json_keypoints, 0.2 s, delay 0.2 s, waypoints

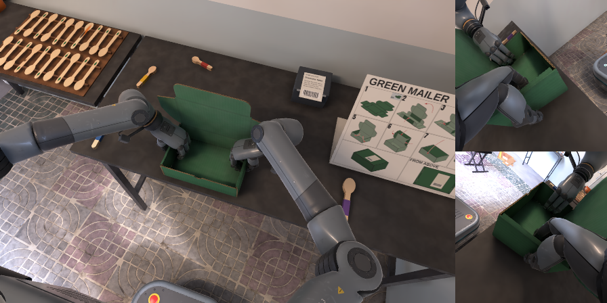R 601 -109 812, -5 -7 -100, -9 99 -7, 3, tips 17 36 122, 24 56 122, 6 56 124, -13 54 120. L 584 115 805, 1 1 -100, 0 100 1, 23, tips 17 -16 124, 25 -61 125, 6 -50 124, -13 -51 119. Base. Camera 209 -184 1659, 45 15 -88, 32 -95 0
{"right": {"points": [607.3, -99.9, 931.5, 602.5, -120.2, 812.8, 600.5, -97.1, 811.2], "thumb": [16.5, 36.0, 122.4], "index": [24.3, 55.7, 122.3], "middle": [5.6, 55.8, 123.7], "ring": [-13.2, 53.8, 120.2]}, "left": {"points": [583.0, 113.8, 924.8, 584.2, 136.6, 805.0, 584.4, 93.3, 804.6], "thumb": [17.2, -15.8, 123.6], "index": [24.7, -60.8, 124.9], "middle": [5.6, -50.3, 123.8], "ring": [-13.0, -51.3, 118.9]}, "base": [0.0, 0.0, 0.000]}

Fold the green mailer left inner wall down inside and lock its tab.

{"right": {"points": [607.9, -101.2, 926.9, 602.4, -119.7, 808.0, 600.7, -99.8, 806.7], "thumb": [20.8, 66.8, 107.4], "index": [23.3, 36.9, 113.0], "middle": [5.6, 51.5, 121.6], "ring": [-13.2, 48.6, 118.1]}, "left": {"points": [584.4, 115.4, 922.6, 585.2, 138.9, 802.9, 585.2, 94.5, 802.4], "thumb": [16.8, -16.5, 123.6], "index": [24.5, -60.8, 124.9], "middle": [5.6, -54.4, 122.3], "ring": [-13.0, -51.9, 119.1]}}
